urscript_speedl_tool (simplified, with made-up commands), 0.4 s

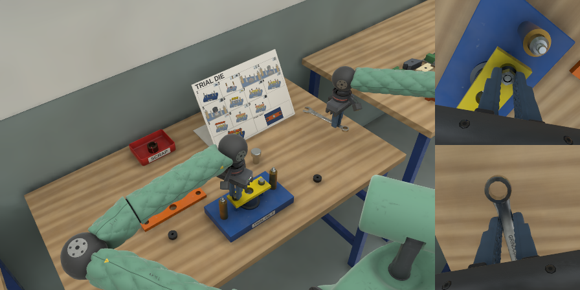R 403 1049 1229, 0 100 0, -74 0 -68, 16. L -8 1030 871, 0 100 0, -83 0 56, 16. Base. Camera 1147, -4 68 73, 100 7 0

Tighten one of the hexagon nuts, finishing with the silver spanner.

right: speedl(in_tool([0.000, 0.000, 0.000, 0.00, 0.00, 0.00]), a=5)
right: rq_move(255)
left: speedl(in_tool([0.000, 0.000, 0.000, 0.00, 0.00, 0.01]), a=5)
left: rq_move(192)
set_base([0.000, 0.000, 0.000])
